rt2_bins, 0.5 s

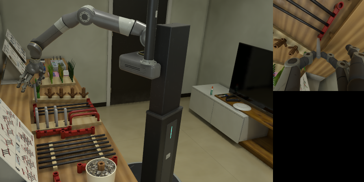R 699 410 207, 23 0 -97, 0 100 0, 10, tips 0 -18 175, 30 95 176, 0 16 178, -30 95 176. Base. Camera -872 1225 846, 59 -72 -36, -75 -65 6

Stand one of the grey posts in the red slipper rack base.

0 136 129 125 128 128 128 255 128 128 128 128 128 128 128 128 128 128 128 128 128 128 128
